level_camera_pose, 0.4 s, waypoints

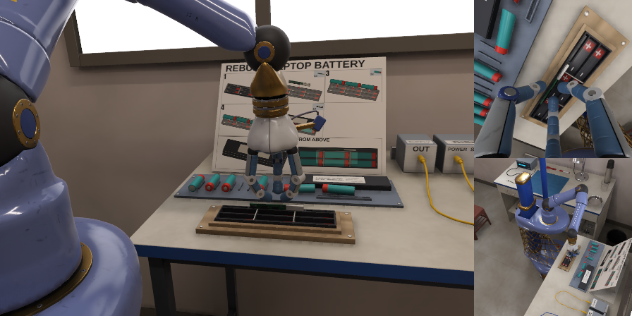R 58 266 605, 5 100 6, -20 6 -98, 21, tips 0 -21 147, 15 9 146, -15 9 145. Base. Camera 315, -2 31 95, 100 5 0
R514567401505600506480506402021t500500500i500500500m500500500 B500500500

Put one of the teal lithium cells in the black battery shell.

R524561417503599513484513402038t500494500i508504501m491505501
